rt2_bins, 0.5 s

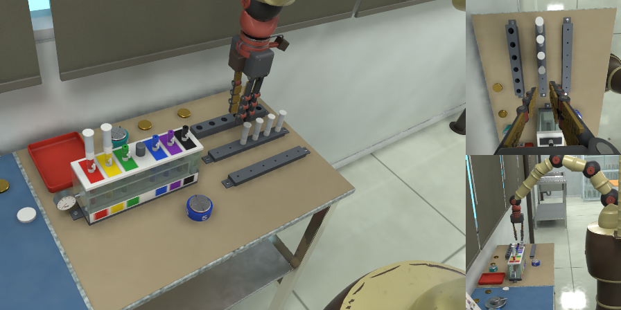R 686 -19 141, -1 0 -100, -99 -16 1, 28. Camera 0 447 782, 59 -41 -69, -43 -89 16

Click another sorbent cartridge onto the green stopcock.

0 134 100 107 128 128 128 200
